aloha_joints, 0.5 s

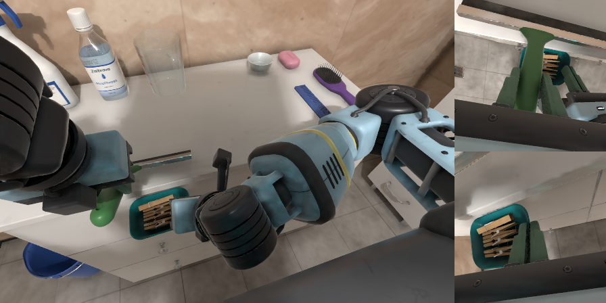R joints 108 23 -96 136 -147 90 118, 410 -5 827, 58 27 -77, 1 -95 -32, 3. L joints 129 32 -79 131 -92 100 96, 404 98 953, 27 0 -96, -3 -100 -1, 30. Torso joints 335. Camera 210 -23 1229, 60 -18 -78, -29 -96 0
[2.250, 0.556, -1.382, 2.278, -1.604, 1.737, 1.671, 0.27, 1.884, 0.398, -1.673, 2.371, -2.568, 1.579, 2.061, 0.03, 0.335]

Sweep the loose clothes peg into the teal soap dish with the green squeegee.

[2.257, 0.731, -1.344, 2.270, -1.577, 1.757, 1.530, 0.00, 1.877, 0.316, -1.644, 2.408, -2.542, 1.683, 2.117, 0.00, 0.341]
